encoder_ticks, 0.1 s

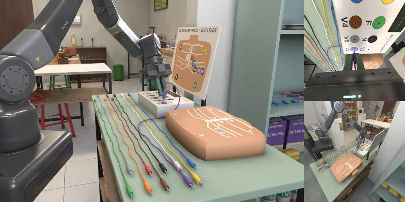R joints 28 54 71 -27 72 132, 472 -394 97, -42 -27 -87, 54 -84 0, 10. Torso joints 445. Camera -551 -450 342, 96 9 -26, 10 -100 0
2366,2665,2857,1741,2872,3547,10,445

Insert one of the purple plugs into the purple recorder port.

2366,2674,2858,1740,2862,3553,0,445
